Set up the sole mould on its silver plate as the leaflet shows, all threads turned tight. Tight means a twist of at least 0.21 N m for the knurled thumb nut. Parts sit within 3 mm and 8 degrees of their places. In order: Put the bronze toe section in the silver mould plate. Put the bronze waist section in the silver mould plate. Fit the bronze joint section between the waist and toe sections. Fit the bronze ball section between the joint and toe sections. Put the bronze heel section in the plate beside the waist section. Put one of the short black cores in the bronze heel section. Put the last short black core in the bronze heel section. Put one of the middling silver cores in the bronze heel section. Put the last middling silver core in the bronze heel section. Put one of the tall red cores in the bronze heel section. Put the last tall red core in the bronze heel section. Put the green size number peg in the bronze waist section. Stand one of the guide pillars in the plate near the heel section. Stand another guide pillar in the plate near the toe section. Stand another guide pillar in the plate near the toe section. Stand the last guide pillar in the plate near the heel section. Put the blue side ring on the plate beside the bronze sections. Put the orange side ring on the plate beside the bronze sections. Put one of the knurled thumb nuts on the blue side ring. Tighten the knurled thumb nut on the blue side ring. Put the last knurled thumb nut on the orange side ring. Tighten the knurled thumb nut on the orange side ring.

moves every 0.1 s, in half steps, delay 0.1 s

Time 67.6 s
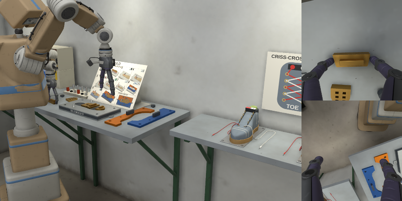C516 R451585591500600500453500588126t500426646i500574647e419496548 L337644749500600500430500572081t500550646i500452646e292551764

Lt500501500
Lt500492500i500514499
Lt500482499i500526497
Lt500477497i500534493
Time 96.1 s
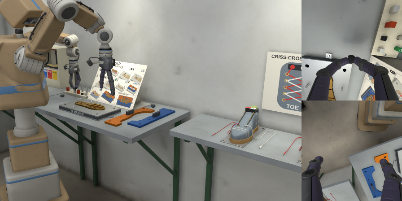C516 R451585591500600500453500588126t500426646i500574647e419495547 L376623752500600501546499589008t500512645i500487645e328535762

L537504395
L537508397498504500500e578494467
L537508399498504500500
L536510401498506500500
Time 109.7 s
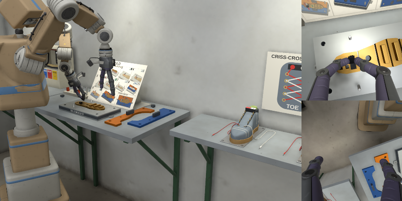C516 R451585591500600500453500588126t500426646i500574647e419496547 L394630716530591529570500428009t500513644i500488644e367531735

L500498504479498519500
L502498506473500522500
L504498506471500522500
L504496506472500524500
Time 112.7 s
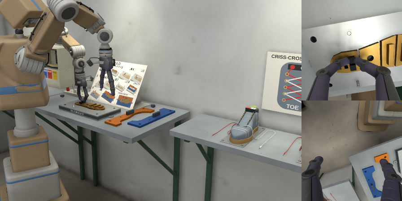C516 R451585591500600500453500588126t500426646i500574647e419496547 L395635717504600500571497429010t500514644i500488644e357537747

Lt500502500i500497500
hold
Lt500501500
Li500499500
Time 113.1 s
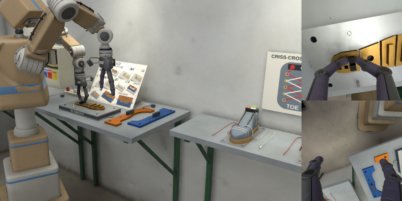C516 R451585591500600500453500588126t500426646i500574647e419496547 L395635717504600500571497429016t500517644i500484644e357537747

Lt500503501i500497501
L496488502500498500500t500504502i500496502
L493472509500494500500t500504502i500495502
L488462525500486500500t500503501
L479464547500472500500
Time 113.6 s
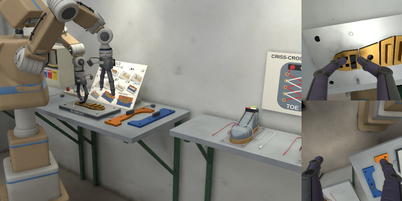C516 R451585591500600500453500588126t500426646i500574647e419496547 L394631720504600501574497433024t500521646i500480646e355534749

L472472562500462502500
L470480566498460502500e454488527
L470484568498460502500
L472484568500460500500
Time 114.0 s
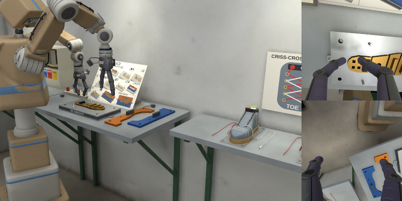C516 R451585591500600500453500588126t500426646i500574647e419496547 L389627731503600501588497453026t500522646i500479646e347532754

L472488566500460500500
L472490566500460502500
L472492566500460502500
L472492566500458502500
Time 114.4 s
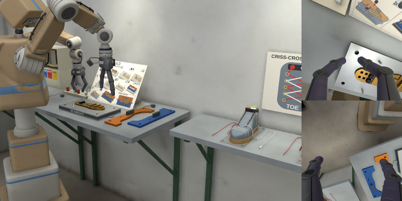C516 R451585591500600500453500588126t500426646i500574647e419496547 L383625747502600501599498484026t500522646i500479646e334533760

L472492564500460500500
L472494564502460500500
L472496566502460500500
L472496566500460500500
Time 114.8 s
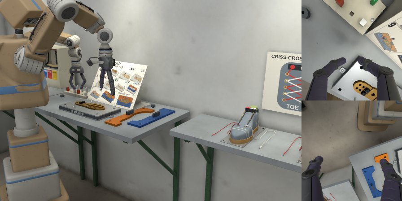C516 R451585591500600500453500588126t500426646i500574647e419496547 L377624759501600501600498510026t500522646i500479646e328534762

L472498566500460500500
L472500566500460502500
L472502566500460502500e492504503
L472502566500458500500e494506502
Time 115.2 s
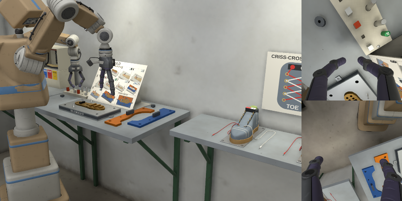C516 R451585591500600500453500588126t500426646i500574647e419496547 L372624773500600501592500538026t500522646i500479646e322536764

L474504564502460500500e496508502
L474508564502460500500e502512502
L474514566502460500500e508516501
L472520564500460500500e512520501
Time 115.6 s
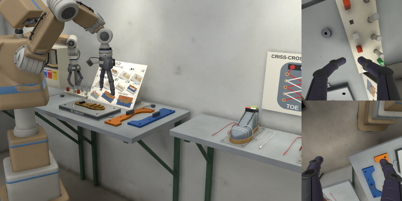C516 R451585591500600500453500588126t500426646i500574647e419495547 L366627789500600500575500566026t500522646i500479646e321538764

L476528554500466500500e516522501
L484536535502478500500e516524501
L491530517502488500500e512526501
L496514504e508516499
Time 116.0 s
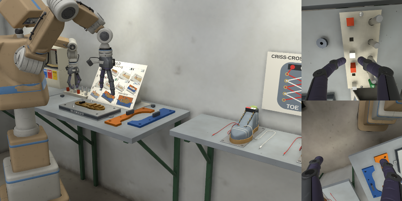C516 R451585591500600500453500588126t500426646i500574647e419496547 L362634798500600500562500579026t500522646i500479646e324543765

hold
hold
hold
hold
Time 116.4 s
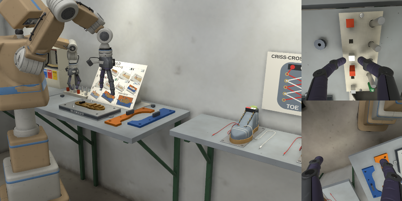C516 R451585591500600500453500588126t500426646i500574647e419496547 L362635798500600500561500579026t500522646i500479646e323544765

hold
L502496494
hold
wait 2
L498504498
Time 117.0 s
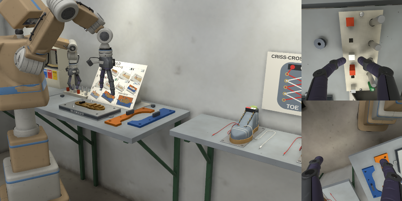C516 R451585591500600500453500588126t500426646i500574647e419496547 L362635798500600500561500579026t500522646i500479646e323544765

L498512498
L500516498
L500516498
L498512496
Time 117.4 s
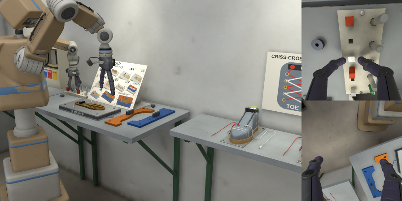C516 R451585591500600500453500588126t500426646i500574647e419496547 L362638798500600500561500579026t500522646i500479646e324546765

L498506496e504514500
hold
L498498498
hold
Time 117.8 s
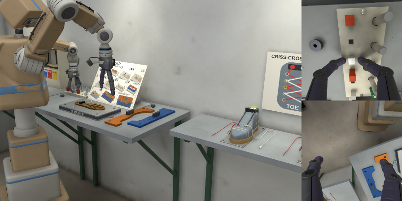C516 R451585591500600500453500588126t500426646i500574647e419496547 L362639798500600500561500579026t500522646i500479646e324547765

hold
Lt500496500i500504500
hold
Lt500496500i500504500
Lt500496500i500504500
Lt500496500i500504500
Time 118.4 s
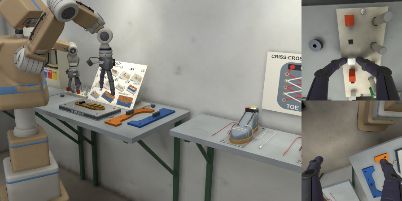C516 R451585591500600500453500588126t500426646i500574647e419496547 L362639798500600500561500579018t500517646i500483646e324547765

Lt500496500i500504500
Lt500496500i500505500
Lt500497499i500505498
Lt500491496i500514494
Lt500485493i500522489
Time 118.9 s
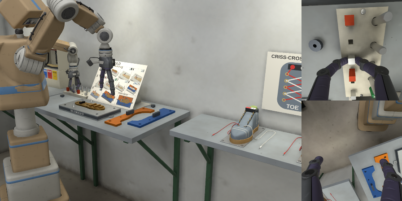C516 R451585591500600500453500588126t500426646i500574647e419496547 L362639798500600500561500579012t500514646i500486647e324547765

L498494496t500484492i500524488
L498480496t500484492i500524488
L500462494
L504444476
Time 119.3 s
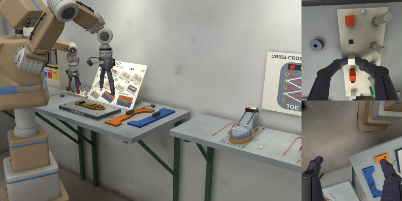C516 R451585591500600500453500588126t500426646i500574647e419496547 L362637798500600500561499579009t500513645i500487646e323546765

L513434453
L519440429
L524454408e496470496
L527468398e504474496
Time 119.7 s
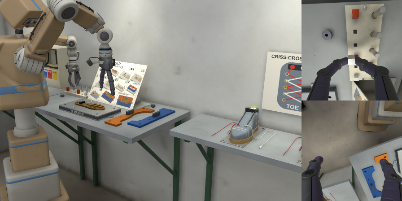C516 R451585591500600500453500588126t500426646i500574647e419496547 L365627790501600501561499579009t500513645i500487646e319541765

L529478394e518474493
L531486392e527474490
L529492392
L529496392
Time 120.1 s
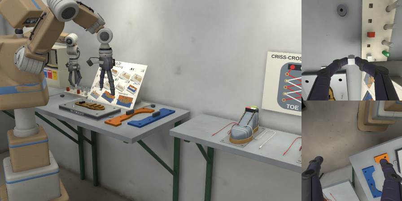C516 R451585591500600500453500588126t500426646i500574647e419496547 L372622769500600502561499579009t500512645i500487646e321535764

L531500392e553488484
L529504394e565480476
L529504392e566484474
L529506392e570494471
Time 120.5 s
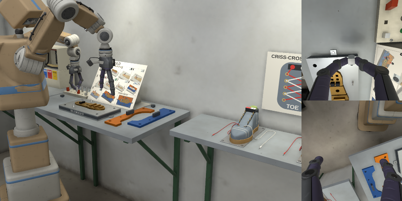C516 R451585591500600500453500588126t500426646i500574647e419496547 L378622747500600502561499579009t500512645i500487646e331532761

L529510394e576502465
L529514400e576504461
L526518408
L517520431
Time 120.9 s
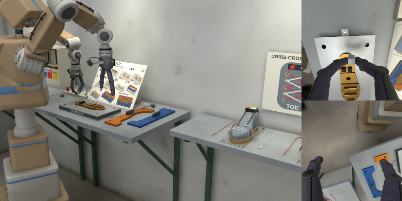C516 R451585591500600500453500588126t500426646i500574647e419496547 L386625723500600501561499579009t500512645i500487646e350532751

L509520459
L503514482
hold
hold
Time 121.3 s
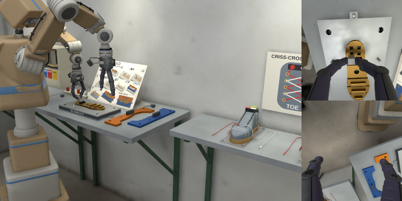C516 R451585591500600500453500588126t500426646i500574647e419496547 L388629715500600501561500579009t500512645i500487646e355534749

hold
hold
hold
L496498502
L496498504
